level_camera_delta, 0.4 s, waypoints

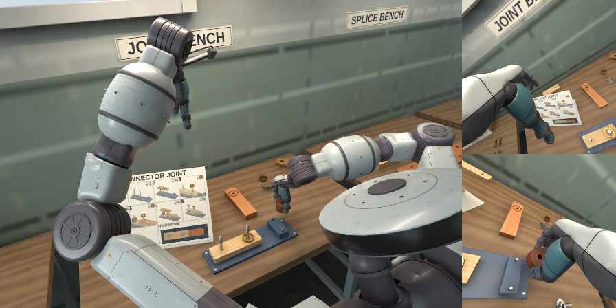R 161 728 905, 0 100 0, -18 0 98, 45, tips 22 24 153, 34 90 155, 9 89 154. L -175 295 803, 0 100 0, 45 0 -89, 119, tips 21 14 152, 30 -130 154, 6 -130 154. Base. Camera 1702, -3 48 88, 100 7 0

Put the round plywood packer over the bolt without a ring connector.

R373468420500456501485t501514497i499493499m500492498 L500500500 B500500500
